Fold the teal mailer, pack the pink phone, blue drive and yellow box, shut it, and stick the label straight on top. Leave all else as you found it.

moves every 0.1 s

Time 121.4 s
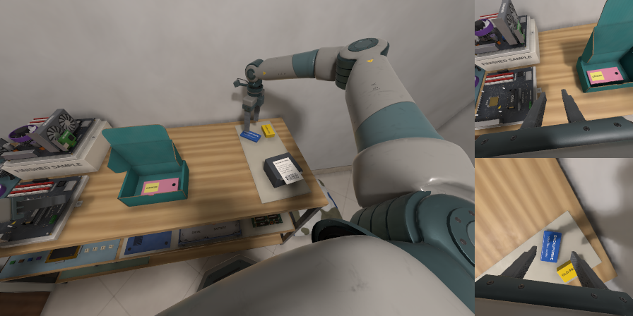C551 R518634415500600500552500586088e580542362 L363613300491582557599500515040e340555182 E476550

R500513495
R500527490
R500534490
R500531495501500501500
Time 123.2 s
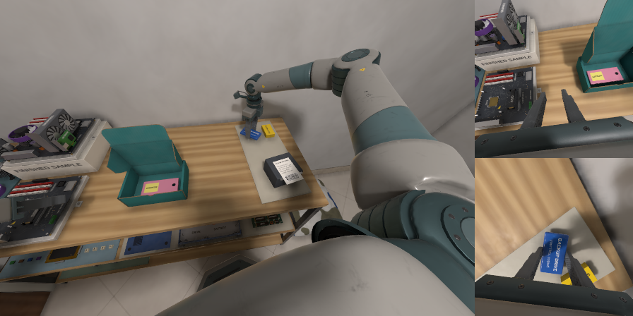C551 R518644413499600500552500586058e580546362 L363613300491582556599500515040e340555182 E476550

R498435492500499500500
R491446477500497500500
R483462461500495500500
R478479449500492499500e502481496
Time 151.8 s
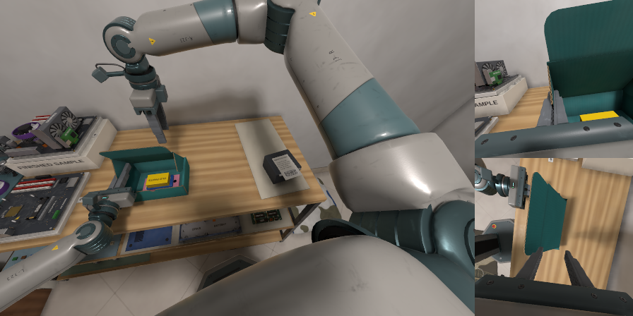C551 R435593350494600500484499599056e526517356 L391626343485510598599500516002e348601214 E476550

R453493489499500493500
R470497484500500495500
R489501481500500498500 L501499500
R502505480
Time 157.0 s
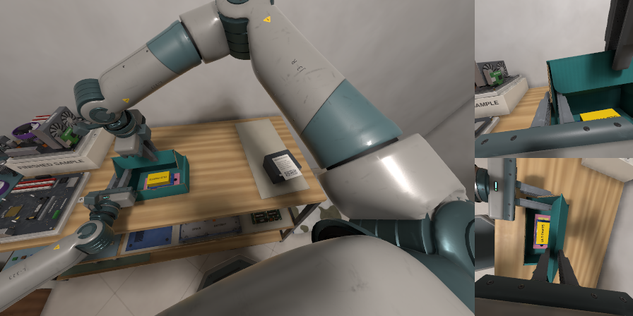C551 R425611343496596527485473595020e505517347 L391626343484511598599501516016e348601214 E476550

L501498494
L503496476
L506493457
L508492445e493484461
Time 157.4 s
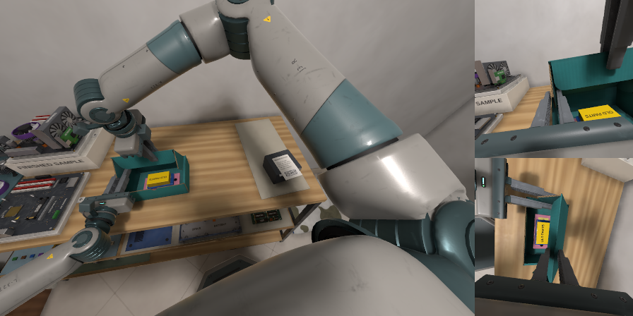C551 R425611342496596527485473595020e505517347 L392625336484511598599501516016e348600208 E476550

L507492449
L505495467
R502500499501500500500 L497497485500500500484
R503502499504498501500 L476497493
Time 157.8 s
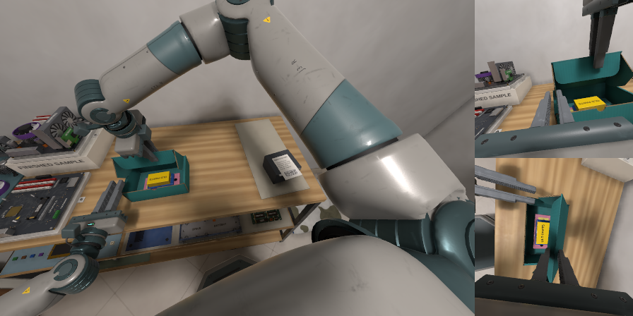C551 R425611343496596527485472595021e505517348 L393623322484511598599501516016e346595199 E476550

R505505497508497501500 L458496493498501500500
R506509493512498502500 L456496491494501498500
R506513489515499502500 L464496493489501496500
R505515488515500503500 L476497496484501494500
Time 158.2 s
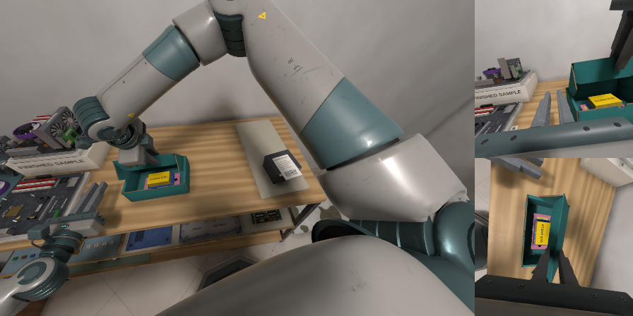C550 R426614340492591540483460590021e501515345 L379623320485517597599500515005e343582190 E476550

R505515488515501503500 L483497499481501494500
R505515489513501502500 L487498500480502494500
R505516489511500501503 L488498501480502493500
R504516489507500501500 L488498502480502493500
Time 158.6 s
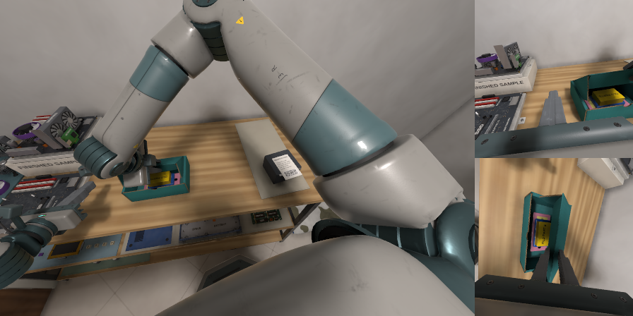C550 R427619336490583555485444582025e492516339 L372622320489541591599495514000e341570188 E476550

R504516490 L490498503480501493500
R504516490499501500500 L492499506480502493500
R504515490495500499506 L493499508480502493500
R504511493495500499500 L494499510480502493500
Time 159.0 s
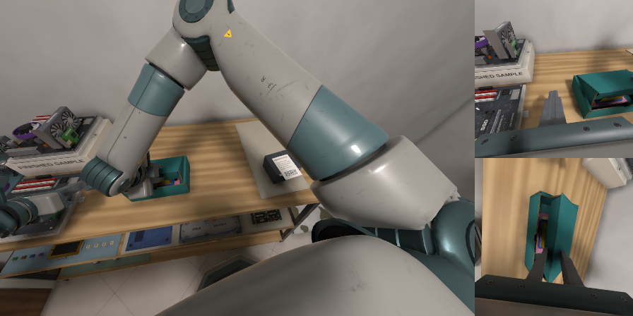C550 R428625333489582556485443581032e489519338 L368622322495563578599490514000e339565193 E476550

R503506496 L496499511479502493500e495492537
R503505492496500499500e499503500 L498499512479502493500e495492542
R504506485494500499516 L499499512479502492500
R504505485494500499500 L500499513479502492500
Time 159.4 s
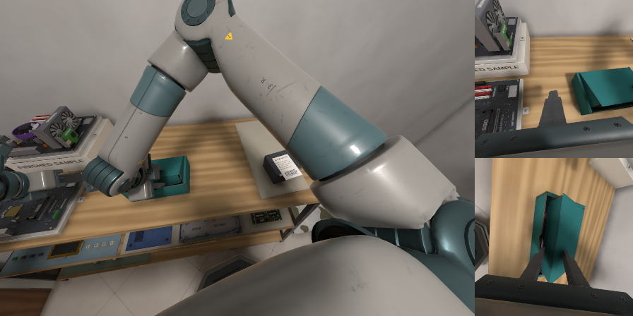C551 R428627330490585551484448584048e489520338 L366621327504580559598485515000e337562206 E476550

R503504490495500499513 L500499513479502493500
R502503495496500499500 L500499513479502493500
R501503497495500499500 L500499513479501493500
R501504497494500499500 L501498509485501495500
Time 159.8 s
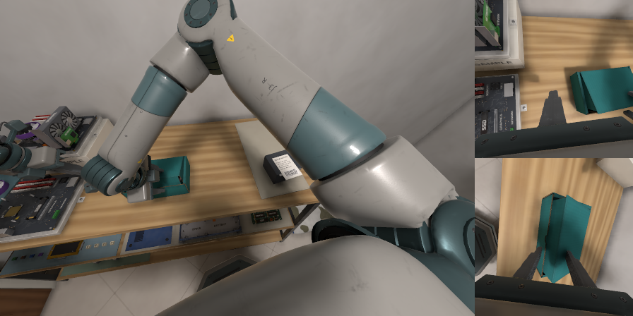C551 R429629327492588546484453587062e490522339 L365622332514592536596479517000e338560224 E476550

R502506496492500499500
R502507496491500499500 L501499500498500500500
R502508496490500499500
R502509497490500499500
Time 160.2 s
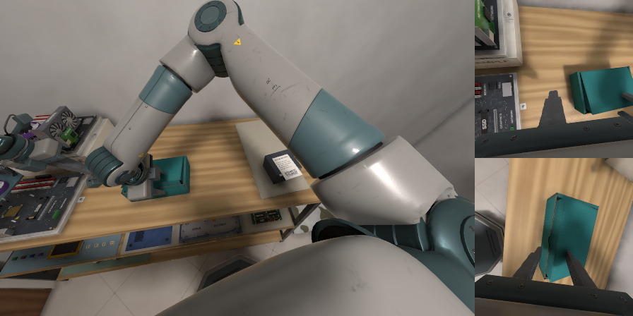C551 R429631326493593537483462591062e493525343 L366621333516594529596478518000e339560229 E476550

R502509497491500499500
R502508498492500498500
R502507499494500498500
R501507499496500499500
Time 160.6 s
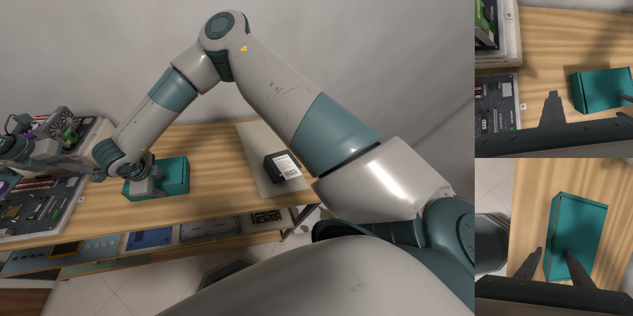C551 R429634325495596527482473594061e496529346 L366621333516594529596479518000e339560229 E476550

R501507500
R501505500
hold
hold
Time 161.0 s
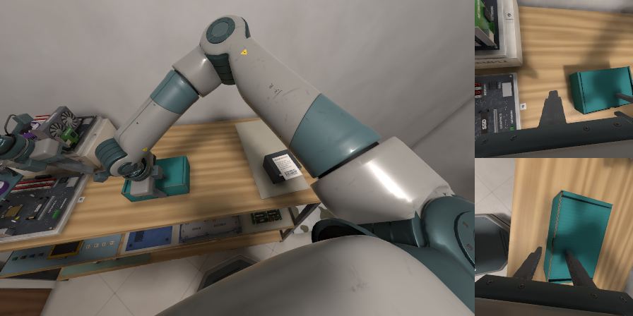C551 R429636325495597526482474595061e496530347 L365621333515594530596479518000e339560230 E476550

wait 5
L502498499
hold
hold
hold
L501499500
hold
B499501499
B499502498
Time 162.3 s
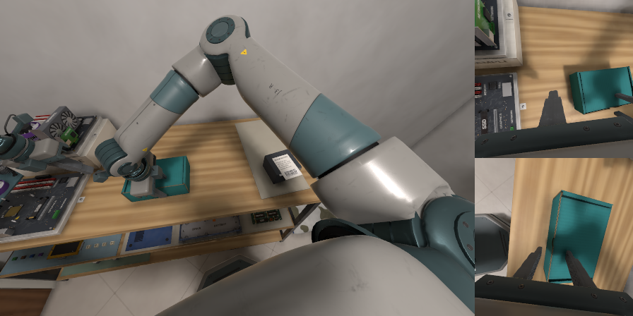C551 R429636325495596526482474595062e496530346 L366621333515594529596479518000e339560229 E476550

R501501501 L501499499500499500500 B499503497
R501501501500499500500 B498504496
L500499499 B498504496
R501501501499499500500 L500499498500499500500 B498505495
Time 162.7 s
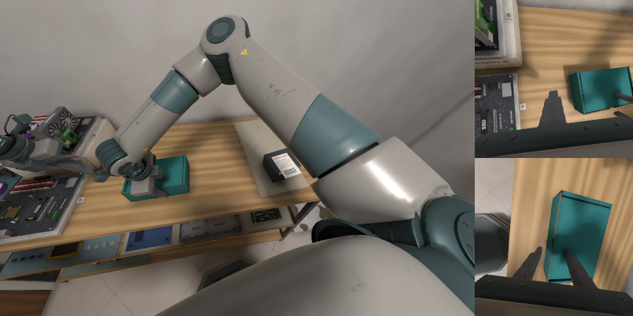C551 R429636326495596526482473595062e496530346 L365621333515594530596479519000e339560229 E476550

R501501502499499500500 B497505495
R501501502499498500500 L501499499500498500500 B497506494
R501501502 L501498498 B497507493
R501501502499498500500 L500498498500498501500 B496508492
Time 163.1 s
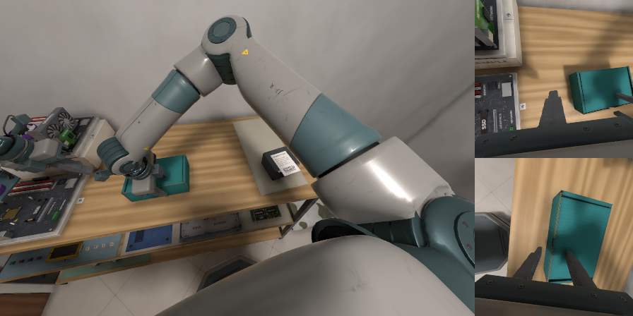C551 R429636326494596526480474594062e497530347 L365621332515594530595478521000e338560229 E476550

R501501503500498500500 L500499499500498501500 B496508492
R501501503500498500500 L500499498500498500500 B496508492
R501501503499498500500 L500499498500498500500 B496509491
R501501503499498500500 L500499498500497500500 B495510490
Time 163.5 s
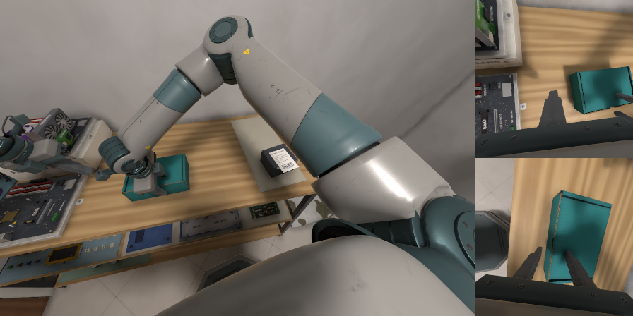C551 R429636327494596526477473594061e498530347 L365621332514594530595479523000e338560228 E476550

R501501504499497500500 L500499498500497500500 B495510489
R501501504 L500499498500497500500 B495511489
R501501504500497500500 L501499498500497500500 B494512489
R501501504500497500500 L500499498 B494512488
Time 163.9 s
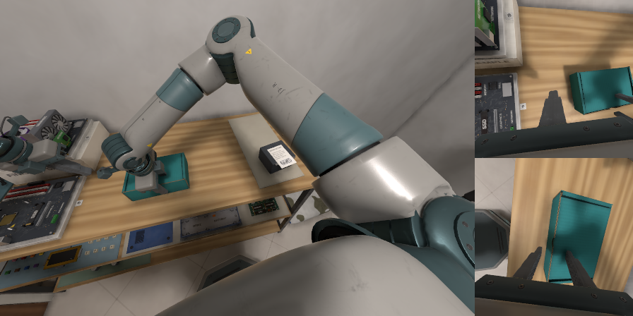C551 R428636329493596525474474593062e499530348 L364621331513594531594479527000e338560227 E476550

R500501504500497500500 L500499497500497500500 B494512487
R501501504499497499500 L500498497500497500500 B494512487
R501501505499497499500 L500499498500497500500 B494513487
R501501505499497499500 L500499497500497500500 B494514486
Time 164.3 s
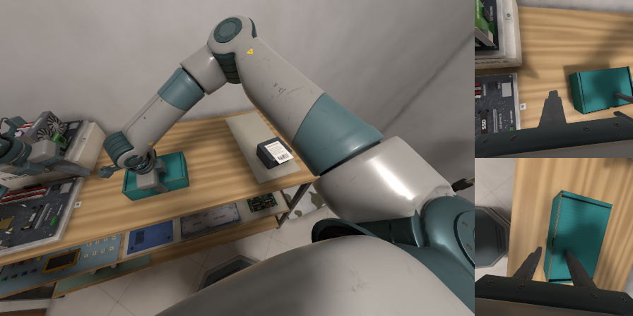C551 R428636331492596525470474592062e500531349 L364621330512594531593479530000e338560226 E476550

R501501505500497500500 L500499498500497500500 B493514486
R500501506500497500500 L500499497500496500500 B492514485
R501501505500497500500e501502501 L502498496500496501500 B492515485
R501501505499497500500e500503501 L503497496500496501500 B492515484
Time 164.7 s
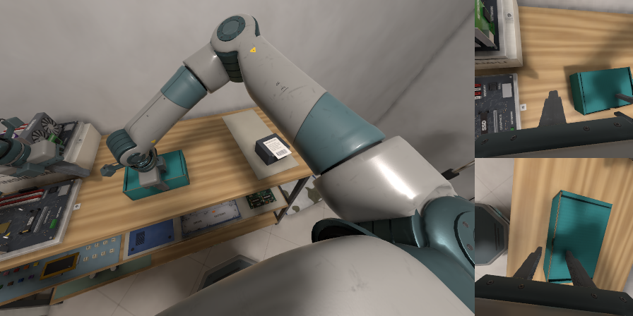C551 R429636332491596525467474591061e504530349 L365622329510594532591479534000e340559224 E476550

R501501505499496500500 L502498496500497501500 B492515485
R502501505499496500500 L503498497500497500500 B493515485
R502501505500496500500 L502498497500496500500 B493515485
R501501505500497500500 L500499497500496500500 B493515485
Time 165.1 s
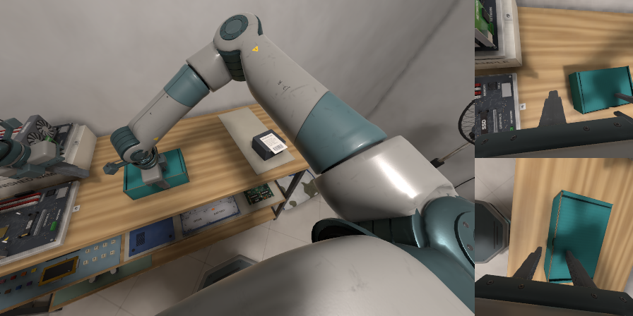C551 R429636334489597524462474589062e505530350 L366621328509594532590479538000e340559223 E476550

R501501506500497500500 L500500497500496500500 B493516485
R501501505500497500500 L500500496500496500500 B494516484
R500501505500496499500 L501500497500496500500 B493516484
R500501506500496499500 L501500497500497500500 B493515484
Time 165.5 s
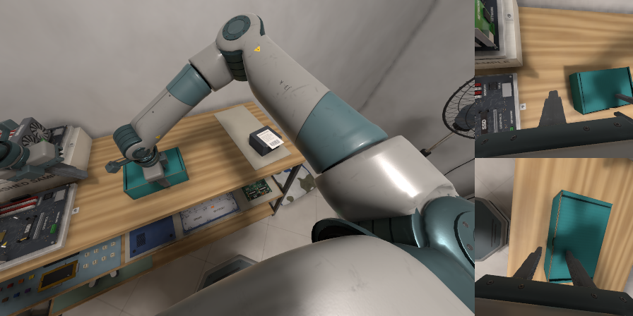C551 R428636336488596524458474587061e506530350 L365621327507594532588479543000e340559222 E476550

R500501506500496500500 L501499497500497500500 B492515484
R500501506500497500500 L501499497500496500500 B493516485
R500501506500497500500 L501499497500496500500 B493516485
R499501506500497499500 L500500496500496500500 B493515484
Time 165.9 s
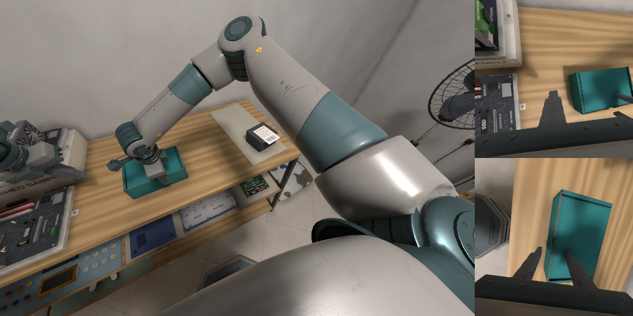C551 R427636338487596523454474585061e507531351 L365621326505594533586479547000e340559221 E476550

R499501506500497500500 L500500497500497500500 B492515484
R500501506500497500500 L501500497500496500500 B492515485
R500501506500496500500 L501500497500496500500 B493515485
R500501505500496500500 L501500496500496500500 B493514486
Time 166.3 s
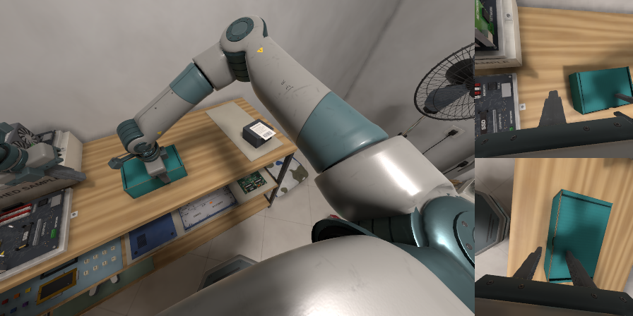C551 R426636340486596522450474583062e508531352 L364621325504594533583479551000e340559220 E476550

R499501505500497500500 L501499497500497500500 B493514486
R499501505500497500500 L501499497500497500500 B494514486
R499501505500497499500 L501499497500497500500 B494513486
R498501505500497499500 L499501498500497500500 B493512487
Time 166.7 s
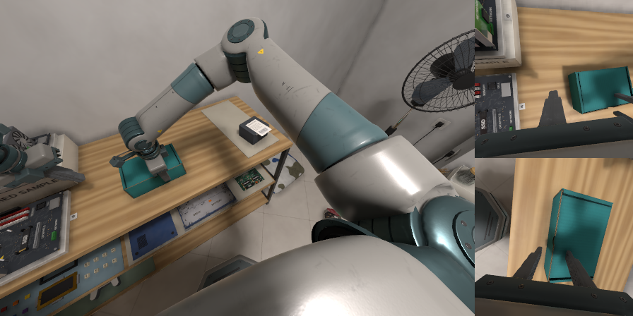C551 R424636342485596522446474580061e507532353 L363621324503594533581479554000e338559220 E476550

R497501505500497499500 L498502499500497500500 B493512488
R497501504500497500500 L498501498500497500500 B494513488
R497501504 L499500498500497500500 B495513488
R497501504499497500500 L500499498500497500500 B495512488
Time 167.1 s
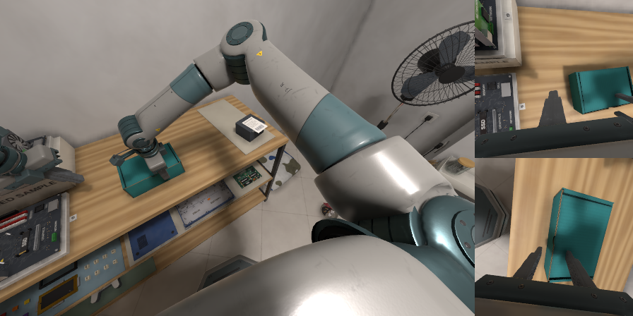C551 R423636344485596522444474578061e506533353 L362622324501594533579479557000e337560220 E476550

R498501504499497500500 L501499498500497500500 B495511489
R499501503500497500500 L502499498 B495510490
R499501503500498500500 L502499498500498500500 B495510490
R499501503500498500500 L501499498500498500500 B496509490
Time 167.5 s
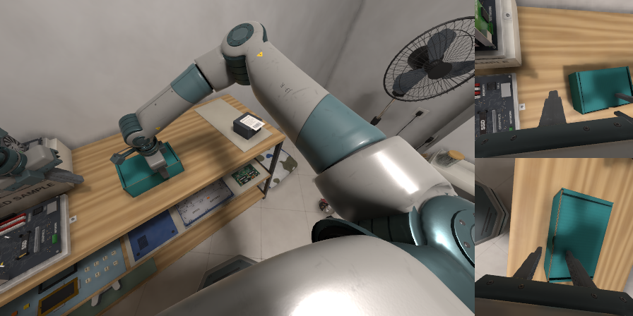C551 R422636345484597521441474576061e506534353 L362622323500594533577478560000e337560219 E476550

R499501502500498500500 L501498498500498500500 B496509491
R499501503500498500500 L501499498500498501500 B496508492
R499501502500498500500 L501499498500498501500 B496507493
R500501502499498500500 L501499498500498500500 B497506493
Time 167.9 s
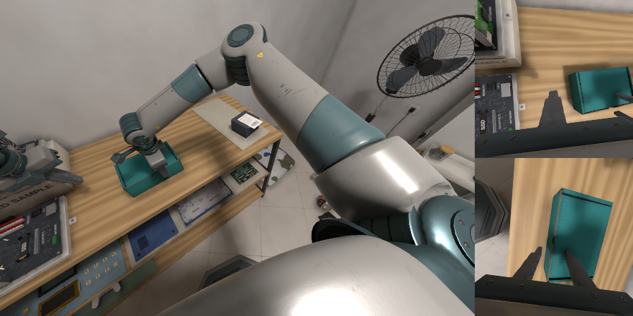C551 R421636346483596521439474575061e506534353 L362622323499594533576479562000e337560219 E476550

R500501502 B497506494
R500501502 L501499499500498500500 B497506495
R500501502500499500500 B498505495
B498504495
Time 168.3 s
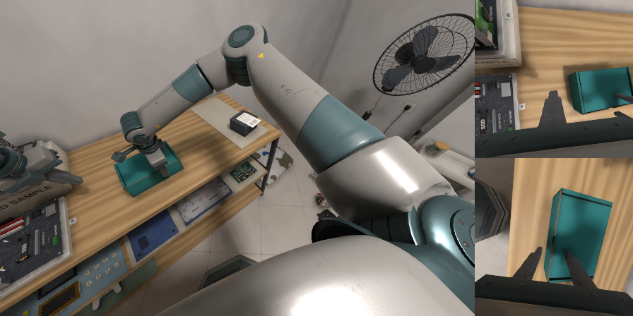C551 R421636347483597520438474574061e507534354 L362622322499594533574479564000e337560219 E476550

B498503497
R501501501500499499500 L501499499 B499503498
L501498499500499500500 B499502498
hold
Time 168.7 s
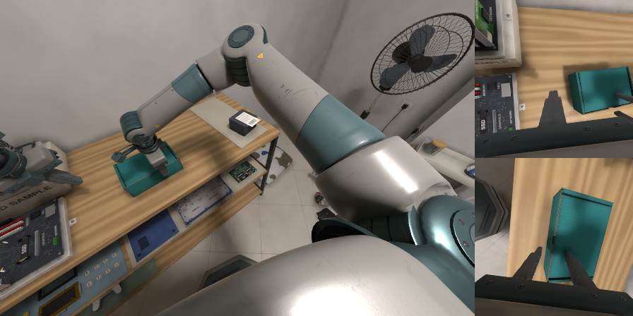C551 R420636347483597520437474573061e506534353 L361622322498594533574479564000e337560219 E476550

R501501500
hold
hold
hold
R501497500500500500500
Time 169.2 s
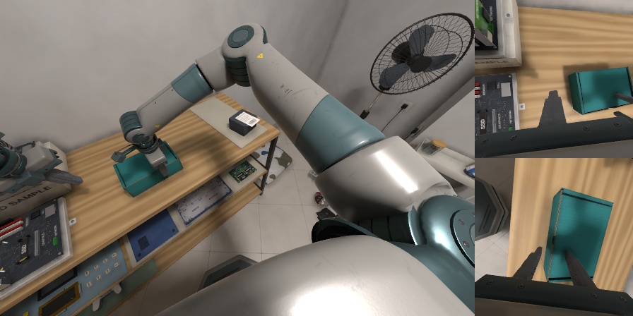C551 R420636347483597520437474573061e506534353 L361621322498594533574479564000e337560219 E476550

R501495500
R501493500
R501491499
R501488498
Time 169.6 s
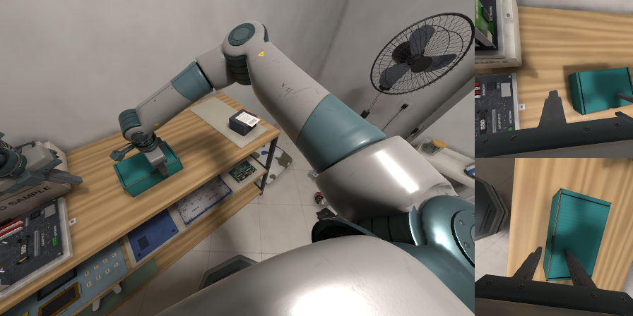C551 R420635347483597520437474573061e507533353 L362621322498594533574479564000e337559218 E476550

R502482499500500500470
R504466500
R508452504
R519453510498503502500
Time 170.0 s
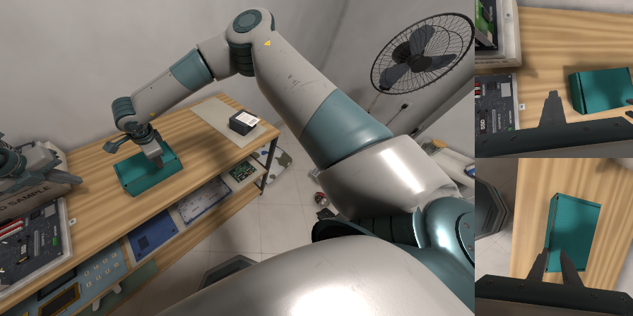C551 R421624348483597520437474573031e510527353 L362621322498594533574479564000e337559218 E476550

R530465516495506505500
R534480518492511508500e551494516
R533489518490514510500
R529494516489515511500
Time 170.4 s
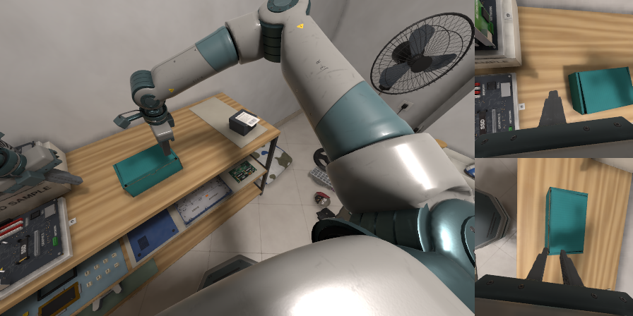C551 R432614354477596514448475582031e527522358 L362621322498594533574479564000e337559218 E476550

R528495515488516511500
R528495515488516511500
R528495515488516511500
R528496515488516511500
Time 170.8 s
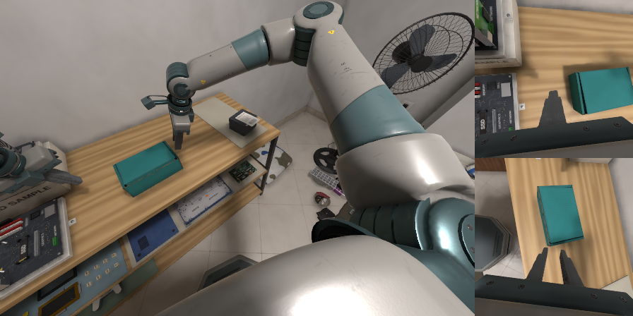C551 R441613360465594506469483593031e547527362 L361621322498594533574479564000e337559218 E476550

R528496515488516511500
R528495515489516512500
R528495515489516512500e551514498
R529496515489516511500e549515496
